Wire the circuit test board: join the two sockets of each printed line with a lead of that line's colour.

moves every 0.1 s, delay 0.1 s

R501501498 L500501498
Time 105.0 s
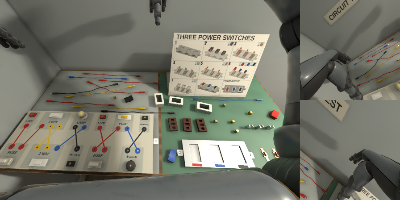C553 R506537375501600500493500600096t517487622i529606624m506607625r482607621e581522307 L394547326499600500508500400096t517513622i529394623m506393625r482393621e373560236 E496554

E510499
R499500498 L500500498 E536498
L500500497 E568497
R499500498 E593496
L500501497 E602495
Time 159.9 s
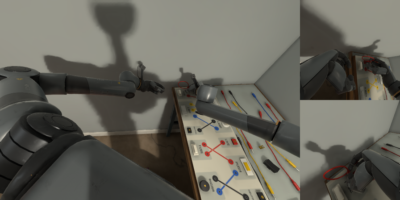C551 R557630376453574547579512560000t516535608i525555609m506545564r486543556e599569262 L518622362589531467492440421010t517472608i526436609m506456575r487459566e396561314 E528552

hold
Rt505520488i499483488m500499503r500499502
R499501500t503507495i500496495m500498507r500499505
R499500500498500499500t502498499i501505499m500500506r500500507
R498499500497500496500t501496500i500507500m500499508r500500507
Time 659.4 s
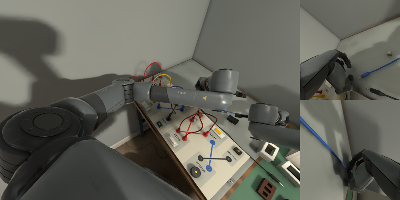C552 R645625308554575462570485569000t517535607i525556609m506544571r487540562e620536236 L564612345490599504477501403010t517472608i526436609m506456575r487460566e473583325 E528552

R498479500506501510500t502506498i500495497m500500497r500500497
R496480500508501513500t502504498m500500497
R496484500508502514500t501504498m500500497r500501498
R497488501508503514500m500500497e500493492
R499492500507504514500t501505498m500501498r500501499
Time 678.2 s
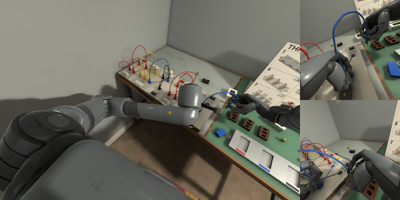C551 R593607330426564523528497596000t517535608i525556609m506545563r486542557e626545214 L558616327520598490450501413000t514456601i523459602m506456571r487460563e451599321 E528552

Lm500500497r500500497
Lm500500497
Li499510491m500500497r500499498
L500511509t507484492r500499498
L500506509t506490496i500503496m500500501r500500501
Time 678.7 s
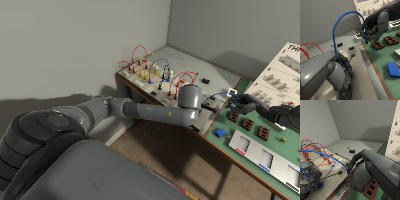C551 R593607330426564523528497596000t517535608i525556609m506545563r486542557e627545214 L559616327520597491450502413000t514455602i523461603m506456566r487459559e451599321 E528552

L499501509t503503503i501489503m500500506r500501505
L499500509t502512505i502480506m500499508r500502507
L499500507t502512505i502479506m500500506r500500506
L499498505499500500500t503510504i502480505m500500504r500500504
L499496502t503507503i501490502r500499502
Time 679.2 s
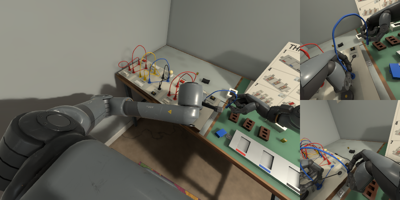C551 R592607330426564523528498596000t517535608i525556609m506545563r486542557e626544213 L558615327519598490451501413000t515464605i525444608m506456573r487460565e451599321 E528552

L499492501t502503501i500499500
L499492501t501501500i500503499
L499495501
Lt500499500i500502500
L500501500499500500500
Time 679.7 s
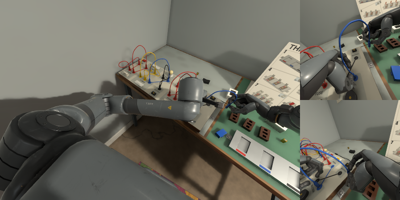C551 R593607330426564523528498596000t517535608i525556609m506545563r486542557e626544213 L558611328519598489451500413007t518470608i525437609m506456575r487460567e451598321 E528552

hold
hold
L500505498500500499500t500499500i500503500
L500507496t500496500i500505500e498499500
L500505497i500505500
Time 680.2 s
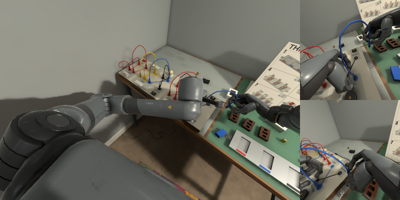C551 R593607330426564523528498596000t517535608i525556609m506545563r486542557e626544213 L558612328520597488451500413005t518469608i525439609m506456575r487460567e451598321 E528552

Lt500496500i500505500
L500502500t500497500i500505500
Lt500497500i500505500
L500503500t500496499i500505499
L500506500t500496499i500500499
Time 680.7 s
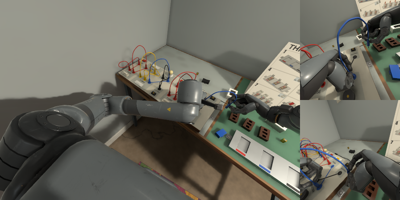C551 R592607330426564523528498596000t517535608i525556609m506545563r486542557e626545213 L558613327520597488451500413000t518464608i525446610m506456575r487460567e450598321 E528552

Rt502506497 L500510499t500500499i500502499
L500513499t501497498i500505497m500500499r500500499
L500514500i500506497m500500498r500500498
L499517500t501496499i500505498m500500497r500500497
Lt501495499i500505498
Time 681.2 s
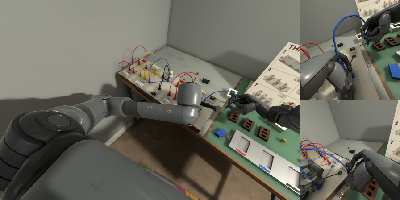C551 R593607330426564523528497596000t517535608i525556609m506545563r486542557e626545213 L558616327521597489451500413000t517462606i524448608m506456574r487459566e450599320 E528552

L499512501i500506498m500500498
hold
Lt501494499i499506497m500500499r500500499
L499511502m500500499
L499506502t501497500i500502499m500500501
L499500502t501503502i500494501m500500503r500500502
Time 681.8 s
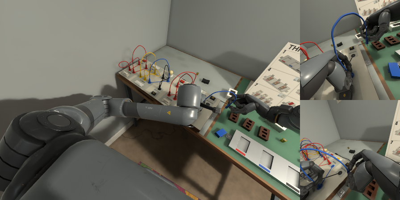C551 R593607330426564523528497596000t517535608i525556609m506545563r486542557e626545214 L558617327521597489450501413000t516461605i524450607m506456570r487459563e450599320 E528552

L499499503t501508503i501489502m500500504r500500504
L499498502i501489502
L499496501t500506501
L499493501t500502500i500498500
L499492502
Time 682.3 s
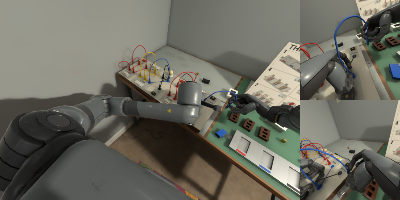C551 R593607330426564523528498596000t517535608i525556609m506545563r486542557e626545213 L558615327520597488451500413006t517469607i525438609m506456574r487460567e450599320 E528552

L499492503499500500500
L500495502
L500499500
hold
hold
L500500500t500502500i500498500
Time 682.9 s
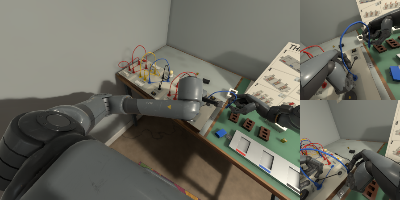C551 R593607330426564523528498596000t517535608i525556609m506545563r486542557e626545213 L558611328520597487451499413006t517469607i525438609m506456574r487459567e451598321 E528552

L499499501501500499500
L495496503502500496500i500498500
R499500500 L489494506504500492500
R497494502498500499500 L482492510505500488500
R495489504495501498500 L477491512506501486500e455499488
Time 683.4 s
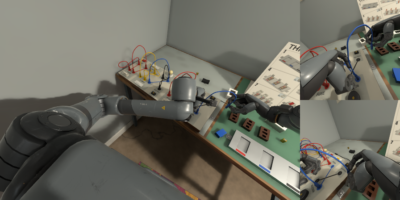C551 R592607330426564522528498596000t517535608i525556609m506545563r486542557e626544213 L555609330528596492451507413009t517471607i526436609m506456574r487459567e446598320 E528552

R490486508494501498500 L472493513507501485500t500501500e449497483
R486486512495501498500e497477515 L469494514508500485500
R483488515495501498500e496478520 L468495514507500485500
R481489518495501498500i500495497e495480522 L467495514507501484500
R477492520496501499500e493481526 L466496515507501484500
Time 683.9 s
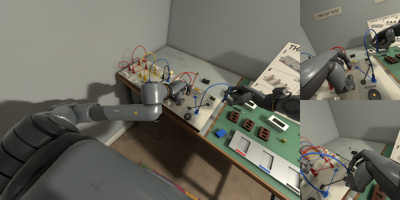C551 R585599335429568517529507595000t517535608i525556609m506545563r486542557e625534220 L540604338553584504455532416010t517472607i526436609m506456574r487459567e419597309 E528552

R475494521497501499500e491481529 L466495516507501484500
R475497521497502500500e490482529 L468495517506501484500
R475500520497502501500e489485529 L470495517506500484500
R477504519498502501500e492497525 L473495516507500484500
R478508517499503501500e497511518 L476495516506500484500
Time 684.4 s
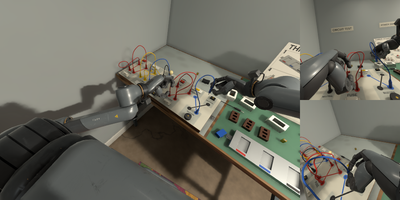C551 R571597346429569514531513594000t517535608i525556609m506545563r486542557e620525236 L523600346576564512466554423010t517472607i526436609m506456574r487459567e400596285 E528552

R481513514499503502500i500494496e501522514 L481496514506500484500
R485516512500502503500t502507497i499493496e503528510 L487498510506500485500
R490521507501502503500t502506497i500494497e504531505 L493500505504500489500
R494522503501502503500i500495497 L497501502502500494500
R498514501t502507497i500494497
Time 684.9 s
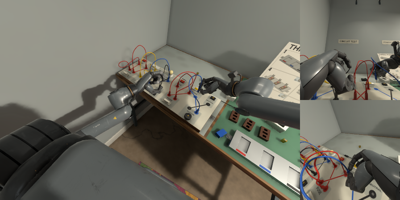C551 R563605352427567515533515593000t517535608i525555609m506545563r486542557e620537244 L516597351589543516480568429010t517472607i526436609m506456574r487459567e404605268 E528552

R500505501t502506497i500495497
L500501500
R499501500500501500500
hold
hold
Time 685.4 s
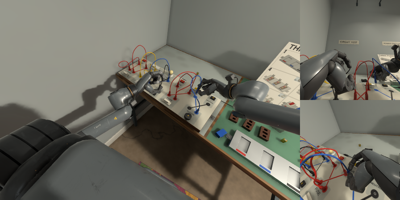C551 R562607353426566516534516593000t517535608i525555609m506545563r486542557e621542244 L516597352589542517481568430010t517472607i526436609m506456574r487459567e405606267 E528552

hold
R499505499502499500500
R498508499504500500500t502507497i500494497
R500510499503500500500
R503509500
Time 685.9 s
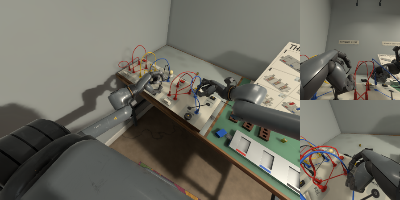C551 R562609353426565518534512593000t517535608i525555609m506545563r486542557e621547242 L516597352589542517481568429010t517472607i526436609m506456574r487459567e405606267 E528552

R504507502
R504507502
R503505501
R501504500500500498500
R500502499499500491500
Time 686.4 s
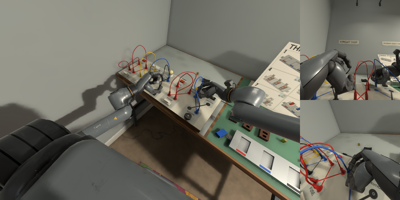C551 R564612353427565518534512593000t517535608i525555609m506545563r486542557e621549242 L516597352589542517481568429010t517472607i526436609m506456574r487459567e405606267 E528552

R500500499498500486500
R500500500498500490500
hold
hold
hold
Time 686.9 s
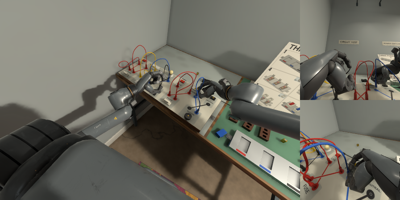C551 R564612353437576517535509593000t518535608i525555609m506545563r486542557e621547244 L516597352589542517481568429010t517472607i526436609m506456574r487459567e405606267 E528552

hold
hold
hold
hold
hold
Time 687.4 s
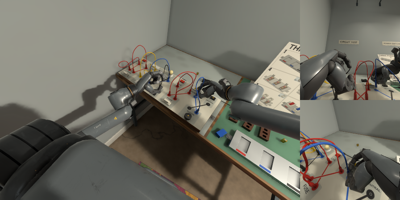C551 R564612353437575517535509593000t518535608i525555609m506545563r486542557e621547244 L516597352589542517481568429010t517472607i526436609m506456574r487459567e405606267 E528552

R500503500500500501500
R500505500501500502500t501510495i499491495m500500501
R500506500t501513493i499489493
R500507500t502515492i499487492
Rt503518490i499485489
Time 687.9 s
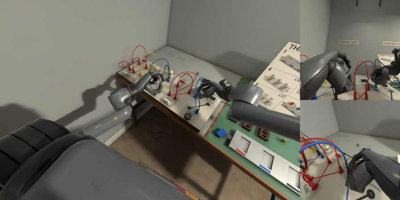C551 R564613354435574518535509593000t517535608i525555609m506545564r486542557e621549243 L516597352589542517481568430010t517472607i526436609m506456574r487459567e405606268 E528552

Rt503520489i498482488m500500499
Rt504522487i499480486
Rt504524485i498479483
Rt504520488i499483487
R500502500t501507497i499494496
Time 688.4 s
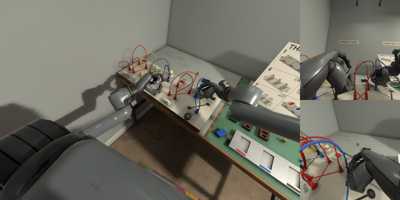C551 R564614353435574517535509593000t517535608i525555609m506545563r486542557e621549243 L516597352589542517481568430010t517472607i526436609m506456574r487459567e405606268 E528552

R500501500t500499500i500501500
R500500500499500498500t500498500
R500499500499500495500t500497500i500503500
R499497500498500491500t500497500i500503500
R498495500497501487500t500497500i500505500m500499504r500499503
R498495500497500485500t500499500m500498507r500498506e494480511
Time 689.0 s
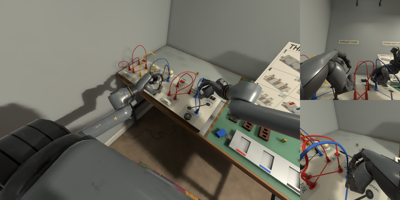C551 R564613353443581516536508593003t517532608i525558609m506545563r486542557e620547244 L516597352589542517481568430010t517472607i526436609m506456574r487459567e405606267 E528552

R498495500497500484500m500498507r500498506
R497495500496500484500m500500506r500499506
R497496500496500484500m500501505r500500504
R498496500497500484500r500500503
R498496500497500486500
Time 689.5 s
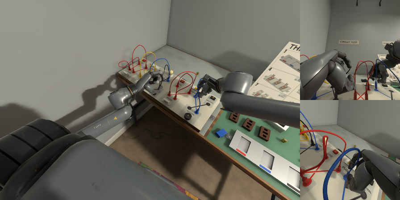C551 R564610353470595511538502592005t517531608i525561609m506544573r487540565e617538251 L516596352589542517481568430010t517472607i526436609m506456574r487459567e405606267 E528552

R499498500498500491500m500500501
hold
hold
R499502500t501503500i500497500
R498503500500500501500t501505500i500494500
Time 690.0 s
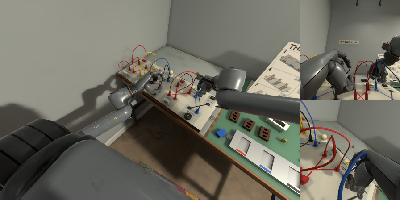C551 R564609353480598508539500592005t517531608i525561609m506544575r487540566e614535255 L516596352589542517481568430010t517472607i526436609m506456574r487459567e405606267 E528552

R499503500
Rt500504499i500494499
Rt500503499i500494499
Rt500503500i500495500
R500503500t500504500i500501500
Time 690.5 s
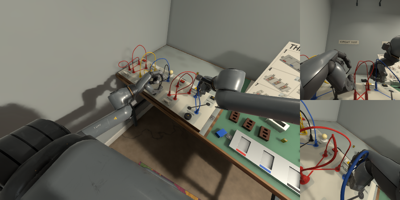C551 R563610353480598508539500592000t518537608i524553609m506544575r487540566e614536255 L516596352589542517481568429010t517472607i526436609m506456574r487459567e405606267 E528552

R500506500
R499509500t500505500
R500511499t500499500
R500514499t501508495i499491496m500500499r500500499
R500516499t503516490i499485491m500500497r500500497
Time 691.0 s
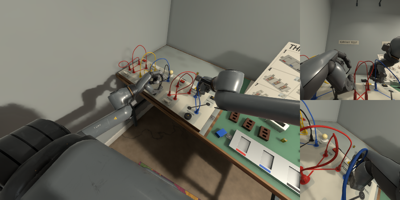C551 R563611354480597509538499592000t517539608i525554607m506544575r487540566e614537256 L516596352589542517481568430010t517472607i526436609m506456574r487459567e405606268 E528552

R500517499t503516491i499487493
R501519499m500500497r500500497
Rt503516491m500500497r500500497
Ri499488493m500500497r500500497
Rt503517491m500500497
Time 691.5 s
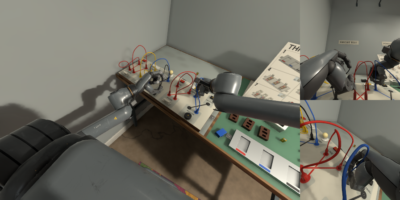C551 R563613354480597510538499592000t517539606i524551605m506544570r487540562e614539256 L516596352589542517481569430010t517472607i526436609m506456574r487459567e406606268 E528552

Rt504518490i499487492m500500497r500501498
R502514500i499487493 Lt500503500i500497500
R502507500t502511494i499493496m500500501r500500501e498495502 Lt500508501i501491500
R502501500t501499499i500505501m500500505r500499505 L501500503t500513502i501487501
R504498500t500490501i501513503m500500506r500499506 L502489503500498504500t500516508i501484508
R508494498499500499500t500488501i501514503m500500506r500500505 L503474503500496508500t500516513i501483515
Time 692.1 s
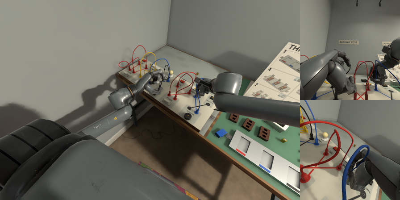C551 R563613353480598509538500592000t517539606i524552606m506544569r487540561e614537256 L516597352589542517481568429022t517480608i526427609m506456574r487459567e405606268 E528552

R516488494498500497500t500490501i501510502 L507465508499495512500t500514513i501489513
R524484489497500496500t500496501i500503501 L512462515498494515500
R529483485496501496500 L518467523498494517500i500498502
R531483481496501496500t500501500e507479475 L523475528498494517500i500498500
R531484476496502496500e507480472 L526483532498494517500
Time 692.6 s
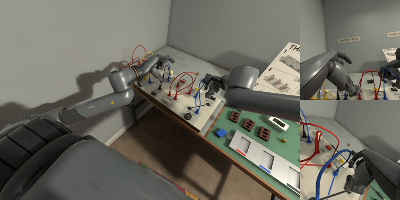C551 R573606348485599505539502592011t517527608i526565609m506544575r487540566e617531249 L521579359575562523472561426050t517499624i528410625m506456574r487459567e399589294 E528552

R532483473496502496500e507483469 L528490536498493517500
R532484472495502496500e506485468 L529498538497494517500
R531486472495503495500e505489469 L532505538497495517500
R529487471495503495500e503490470 L534512537497495517500
R528487471495503495500e502491470 L534519535496496517500
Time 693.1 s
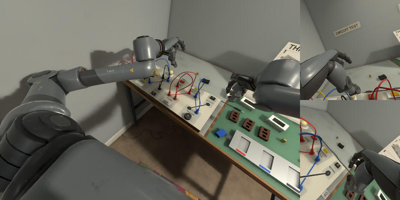C551 R591596334493600498543505590010t517528608i526565609m506544575r487540566e620523232 L535575379549583526464547419050t517499624i528408625m506456574r487459567e417570324 E528552

R526489472495504496500e501493473 L533524531496497517500
R524490474495505496500 L532529528496497517500
R521492476494505495500 L530535524495497517500
R518493479494505495500 L526539521495498517500
R514495483494505495500 L521541516496498517500
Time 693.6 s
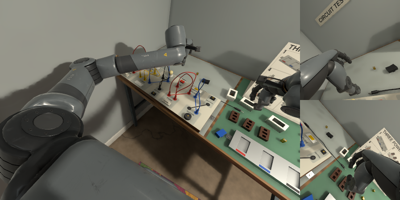C551 R605590319501599490551509586010t517528608i526565609m506544575r487540566e621521218 L550589396518596521458527413050t517499624i528408625m506456575r487459567e446567337 E528552

R510495487494506495500 L517542511496498516500
R506497492495505496500 L512536506496499514500
R503499496496504497500 L506528502497500510500
R501501499498503498500 L503517499499501505500
L501507499
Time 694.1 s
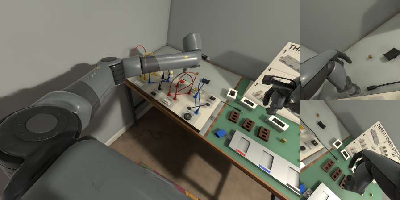C551 R610588312507598480560512579010t517528608i526565609m506544575r487540566e620519216 L556607401491599513456508411050t517499624i528408625m506456575r487459567e466567337 E528552

hold
L501501499500500500500
hold
R500501500
hold
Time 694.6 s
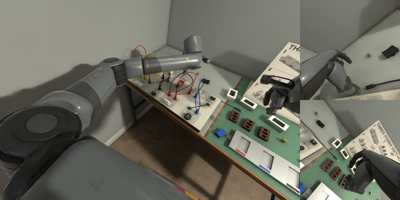C551 R611588312507598480561512579010t517528608i526565609m506544575r487540566e621519217 L557608401490599513455507411050t517499624i528408625m506456575r487459567e467568337 E528552

L499506498502500499500
L500515495504500497500
L500523494505500496500
L500528494506500496500e490513497
L500526496505500497500
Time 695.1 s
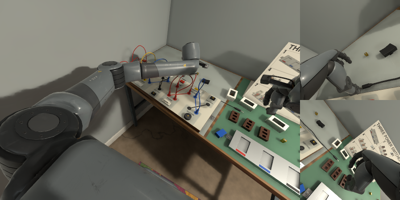C551 R611588312507598480560512579010t517528608i526565609m506544575r487540566e621519217 L557614400493598518456513411050t517499624i528408625m506456575r487459567e464572336 E528552

L500521498
L501526503
R501503503499500500500 L506526511
R502504505 L510525517t506501500
L512524520t508496501
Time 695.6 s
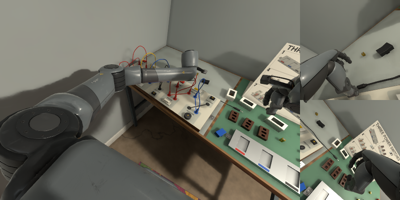C551 R611587313508598480561512579010t517528608i526565609m506544575r487540566e621519219 L559617401496598521456517412055t511503622i528408625m506456575r487459567e467574337 E528552

L511522520t511489502
L510518518t508490502
L506506510t503493501
Lt503492501
Lt503490501
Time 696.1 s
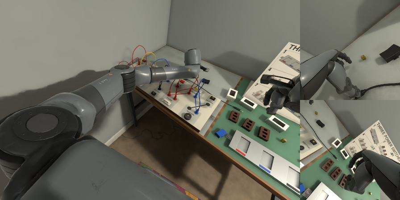C551 R611587312508598479561512579010t517528608i526565609m506544575r487540566e621519218 L564621407495598520455515412056t516505623i528408625m506456575r487459567e475573334 E528552

Lt503490501
hold
Lt504489501
Lt504488501
hold
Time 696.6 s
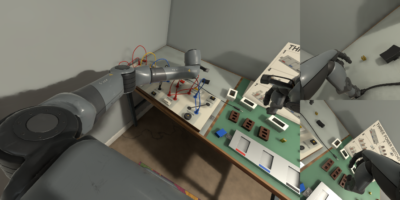C551 R611587312508598479561512579010t517528608i526565609m506544575r487540566e621519218 L564621407495598521455516412054t516502623i528408625m506456575r487459567e475573334 E528552

Lt504489501
Lt504489501
Lt504488502
hold
hold
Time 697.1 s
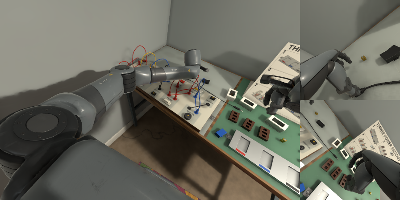C551 R611587312508598479561512579010t517528608i526565609m506544575r487540566e621519218 L564621407495598521455517412052t516501623i528408625m506456575r487459567e475573334 E528552

Lt504489501
L500505503t502494498i500506495
L500495503500500500500t501492493i499511488
L496483500498501501500t500488485i499512485
R500501500 L489472495496502503500t499491486i499510490e485484508
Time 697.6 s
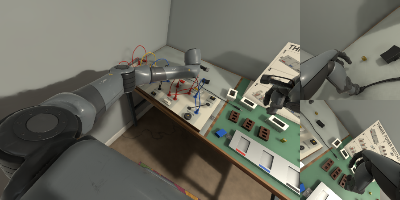C551 R611588312507598479560512579010t517528608i526565609m506544575r487540566e621519217 L564620407495598520455516412041t518493622i527416619m506456575r487459567e475572333 E528552

L485477491496503505500t499491491i499510496e485484508
L485495491496502506500t500491497i499510499
L489509494497501505500t500490499i499506499
Lt500491500i499505500
L500504500499500501500t500502499i500502499
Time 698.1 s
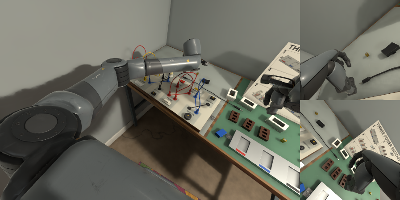C551 R611587312507598479560512579010t517528608i526565609m506544575r487540566e621519217 L557613404488598514451506413017t517477608i526432609m506456575r487460567e469568336 E528552

L500501499t500505500i500501500
Lt500501500i500502500
hold
Lt500496500i500501500
Lt500499499i500502499
